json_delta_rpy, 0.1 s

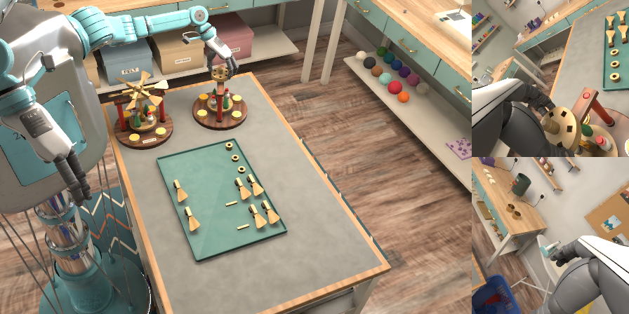R 440 -115 615, 0 0 -100, 100 -8 0, 96, tips 15 -12 123, 21 106 124, 4 106 125. L 63 723 197, 1 -2 -100, -96 -30 -1, 64, tips 15 -7 125, 24 -85 126, 6 -86 125. Base. Camera 966 -324 1208, -42 54 -73, 76 65 4

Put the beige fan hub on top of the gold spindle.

{"left": {"position": {"x": 0.0, "y": 0.0, "z": -2.2}, "grip": 0.51}}
